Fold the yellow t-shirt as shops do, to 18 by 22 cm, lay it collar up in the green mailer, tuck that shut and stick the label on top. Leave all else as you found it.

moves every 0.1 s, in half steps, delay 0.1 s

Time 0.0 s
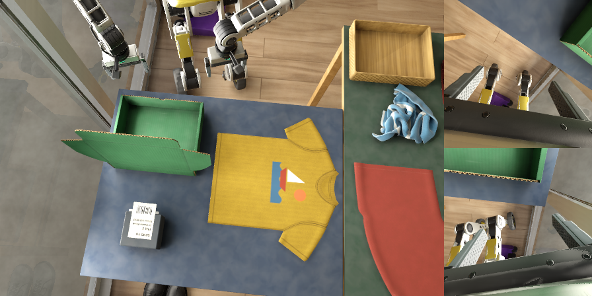C573 R417776404500600500403500476110e387670445 L503771403500600500403500476110e564699437

hold
B500500503
B501500510
B502500521
R502500499 B504500531
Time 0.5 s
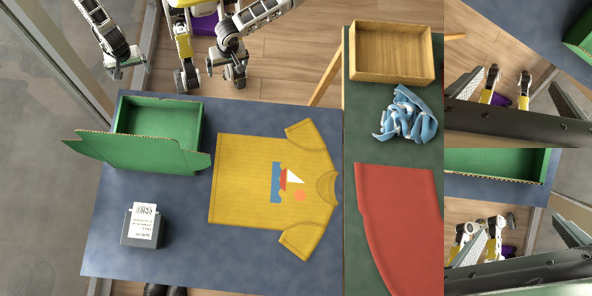C573 R419776402500600500403500474110e388670444 L504771404500600500403500474110e565699438

L502500499 B505500541
B506500550
L503500501 B507500559
R502500499 B507501565
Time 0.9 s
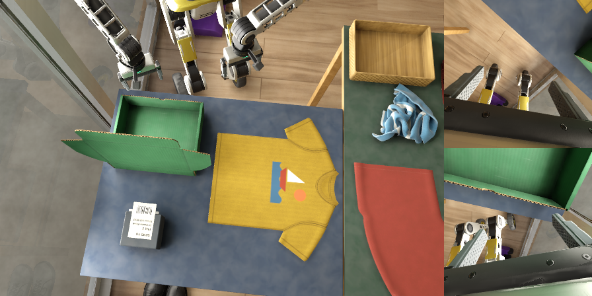C573 R433776393500600500408500462110e396670431 L518771405500600500407500462110e572699446

B508501571
B509501576
B509500580
B509501581
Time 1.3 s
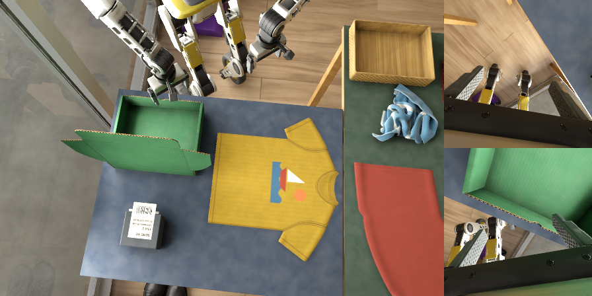C573 R459776382500600500418500443110e413670412 L539771412500600500418500443110e583699464

B509501581
B509501581
B509500579
L500500500 B508500575
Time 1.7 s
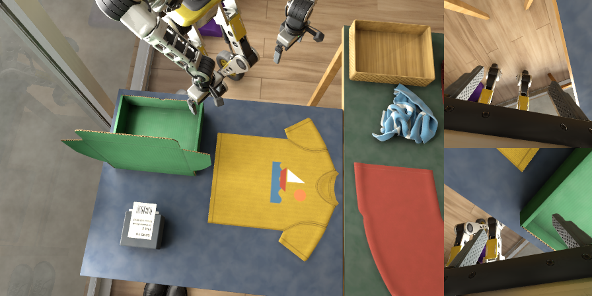C573 R490776377500600500434500425110e438670395 L560771426500600500434500425110e591699486

B508501570
B507501563
B506500556
B505500548
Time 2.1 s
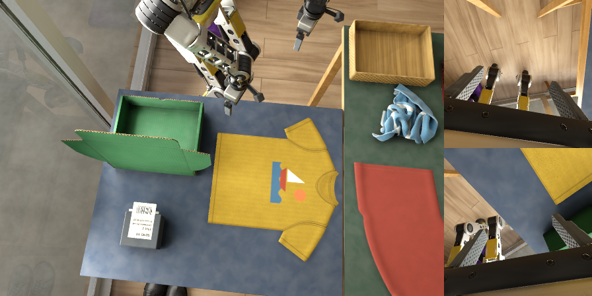C573 R515776378499600500450500413110e463670385 L575771440500600500450500413110e593699506

B505500539
B504500529
R499500498 L499500498 B502500519
R497500499 B501500508
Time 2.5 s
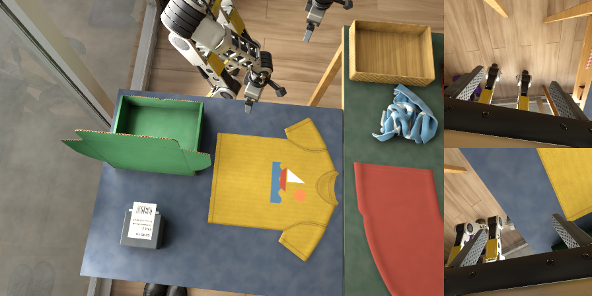C573 R529776381500600500460500408110e477670382 L581771449500600500460500409110e592699517

L497500499 B507500501
B520500499
R501502497 B536500500
B548500501
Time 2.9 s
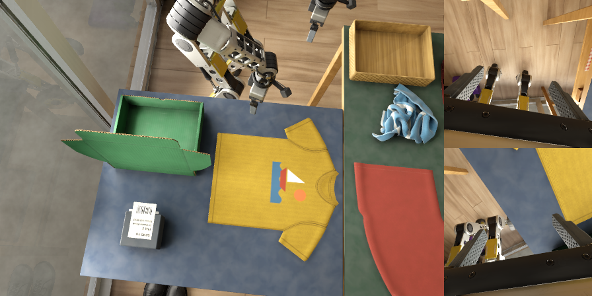C573 R534776379500600500461500408110e482670381 L586771447500600500460500408110e595699517

B556500501
B559500500
B557500500
B550500500
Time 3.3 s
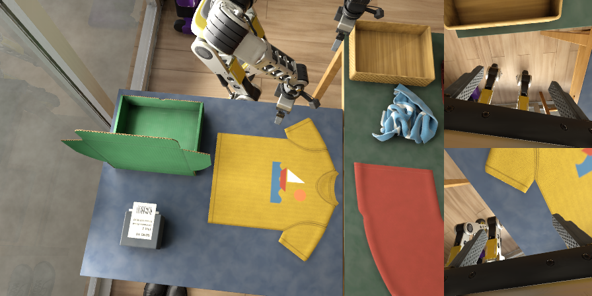C573 R556777369500600500461500408110e502670372 L608771438500600500460500408110e615699508

B539500500
B524500500
B509500500
hold
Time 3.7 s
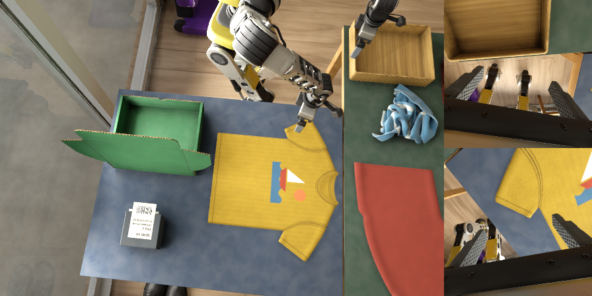C573 R570777363499600500461500408110e518670365 L622771432500600500460500408110e631699501

hold
hold
R502500499
hold
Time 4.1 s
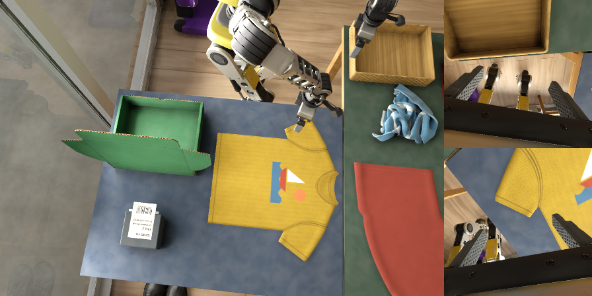C573 R569777364500600500461500408110e518670365 L621771432500600500460500408110e631699501

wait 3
R499500498
R499498496
R497496491501502497500
R495494487501504496500
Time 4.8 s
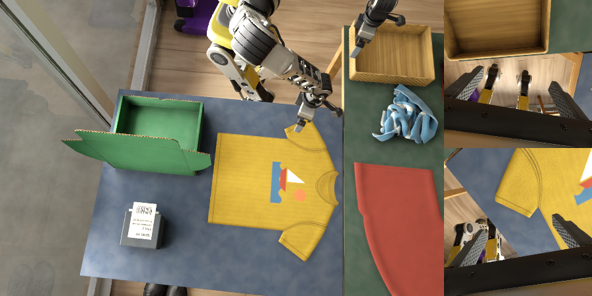C573 R569776363500600500461500408110e518670364 L621771432500600500460500408110e631699501

R494492483502504493500
R491492482502504493500e461514490
R490492478504504492500e456518490
R488494477504504492500e452520491
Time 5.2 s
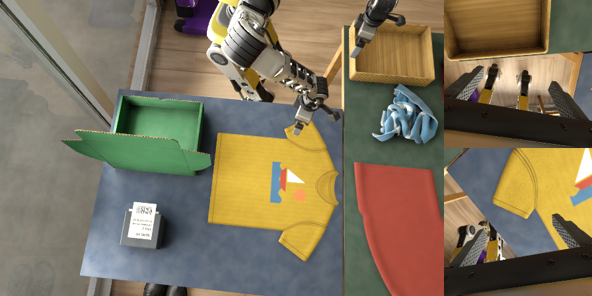C573 R568775360504600501458503409110e511672363 L621771432500600500460500408110e631699501

R486496479506504492500e448526491
R487498481507504489500e445532488
R490500482507502489500e445538488
R491504486509500488500e447546487
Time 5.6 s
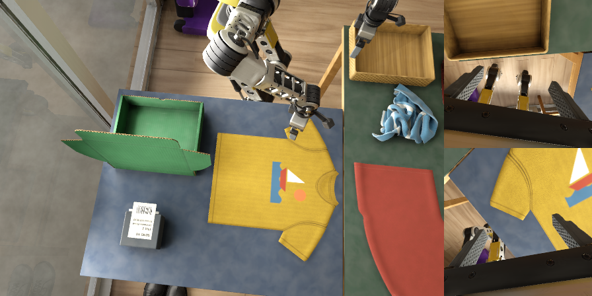C573 R565774356511599505456509411110e500678361 L621771432500600500460500408110e631699501

R494510494511498488500e449552486
R497514499512496487500e454558482
R504518505512492487500e459568480
R511520513514488485500e468572482
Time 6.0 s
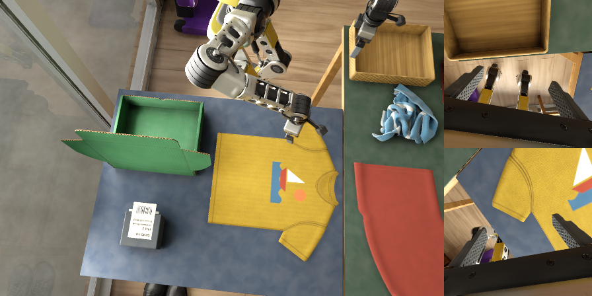C573 R563775354520597513458520411110e489689358 L621771432500600500460500408110e631699501

R518522521514484485500e474578481
R524524527514480485500e491578480
R533524535514476486500e505576477
R540520541512472487500e513576476
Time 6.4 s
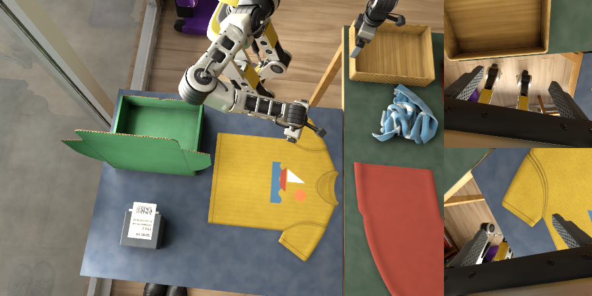C573 R567780358529592525472533410110e484705354 L621771432500600500460500408110e631699501

R546516547510468486500e527572476
R550514552507464485500e538564474
R551510554504462488500
R551504556500458487500e558550478
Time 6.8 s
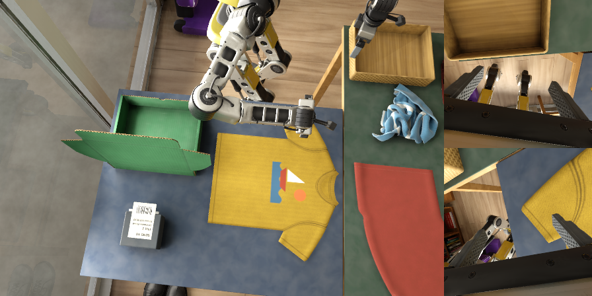C573 R576784368530587539497542409110e490720349 L621771432500600500460500408110e631699501

R551500554498456488500e567540481
R550496552494454489500e572524481
R547494549490454491500e579510485
R543488544487456492500e579500489
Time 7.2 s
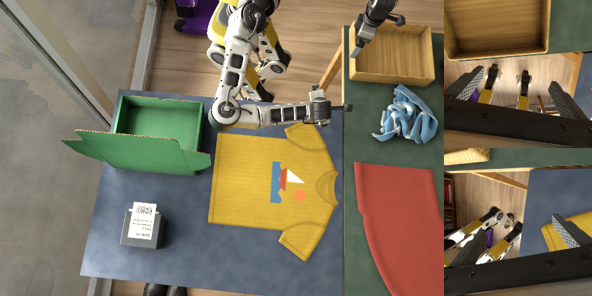C573 R587784379523585547529540413110e504729345 L621771432500600500460500408110e631699501

R537488538485456493500e578488494
R532488531481456494500e575480497
R529486524479458495500e570470499
R527484518477462495500e565466503
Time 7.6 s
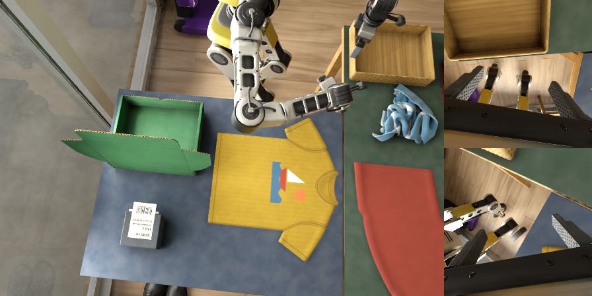C573 R596782387512589543559529424110e520727343 L621771432500600500460500408110e631699501

R524482508475466496500e558460509
R520482503476468498500e557456512
R518482498475470500500e546458511
R517480494475474500500e541456513
